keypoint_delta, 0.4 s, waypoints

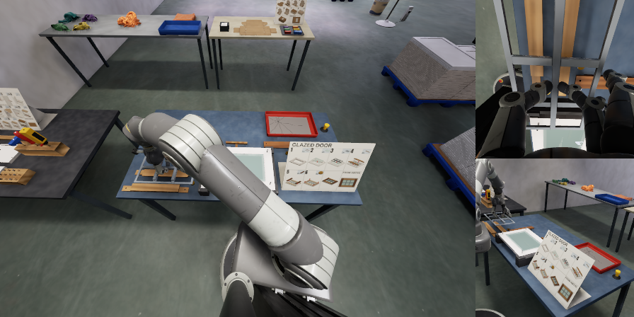R -374 723 418, -1 100 0, 3 0 100, 8, tips 0 -16 175, 30 97 175, 0 15 177, -30 97 175. Base. Head 11 57. Camera 1680, 0 84 54, 100 0 0

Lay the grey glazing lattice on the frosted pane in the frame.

R609490510502500508502500492t500518492i500497501m500474488r500497501 B500500500 E496502
